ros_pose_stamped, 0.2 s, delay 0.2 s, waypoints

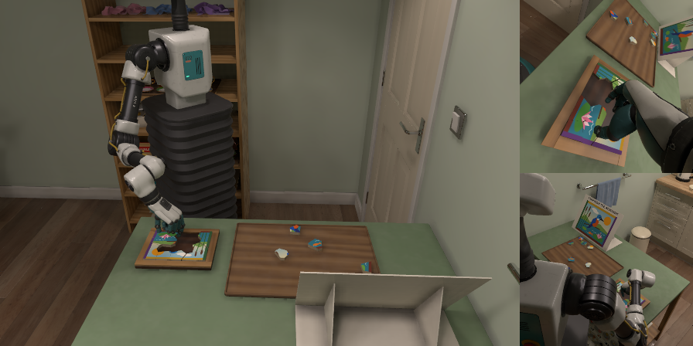R 422 -331 65, -13 -11 -99, 69 70 -17, 35, tips 15 12 125, 15 81 125, 6 44 74, -10 40 66, -22 39 59. Base. Camera 1503 -735 898, -71 52 -48, 59 80 -1
pose: {position: {x: 0.4221, y: -0.3312, z: 0.0646}, orientation: {x: -0.378, y: -0.922, z: 0.077, w: 0.037}}
gripper: {position: 0.0353}
thumb: {thumb_x: 0.0149, thumb_y: 0.0119, thumb_z: 0.1246}
index: {index_x: 0.0153, index_y: 0.0808, index_z: 0.1253}
middle: {middle_x: 0.0057, middle_y: 0.0436, middle_z: 0.0743}
ring: {ring_x: -0.0101, ring_y: 0.0401, ring_z: 0.0660}
little: {little_x: -0.0216, little_y: 0.0392, little_z: 0.0592}
base: {forward: 0.0000, left: 0.0000, turn_left: 0.000}

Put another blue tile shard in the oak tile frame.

pose: {position: {x: 0.4209, y: -0.3329, z: 0.0646}, orientation: {x: -0.378, y: -0.922, z: 0.075, w: 0.037}}
gripper: {position: 0.0357}
thumb: {thumb_x: 0.0150, thumb_y: 0.0119, thumb_z: 0.1246}
index: {index_x: 0.0144, index_y: 0.0811, index_z: 0.1253}
middle: {middle_x: 0.0057, middle_y: 0.0436, middle_z: 0.0744}
ring: {ring_x: -0.0101, ring_y: 0.0401, ring_z: 0.0661}
little: {little_x: -0.0207, little_y: 0.0391, little_z: 0.0589}
base: {forward: 0.0233, left: 0.0215, turn_left: 0.000}
